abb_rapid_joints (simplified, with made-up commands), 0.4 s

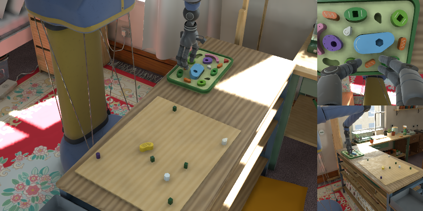R joints 101 0 -118 116 -60 -2 -70, 515 144 56, 0 0 -100, 3 -100 0, 45, tips 0 -34 177, 15 33 178, -15 33 178. Torso joints 788. Base. Camera 1455 -1329 1185, -47 62 -63, 79 61 1
MoveAbsJ [100.7,0.3,-118.4,115.9,-60.2,-2.3,-69.5], v10, fine, tool0;
g_MoveTo 44.5;
Set_thumb [0.0,-34.0,176.7];
Set_index [15.2,33.0,177.7];
Set_middle [-15.2,33.2,178.1];
Set_torso [788.1];
Set_base [0.0,0.0,0.0];

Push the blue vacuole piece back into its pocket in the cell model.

MoveAbsJ [100.1,-0.1,-118.7,114.9,-60.1,-2.5,-70.1], v30, fine, tool0;
g_MoveTo 44.4;
Set_thumb [0.0,-34.2,176.0];
Set_index [15.2,33.1,177.6];
Set_middle [-15.2,32.7,178.1];
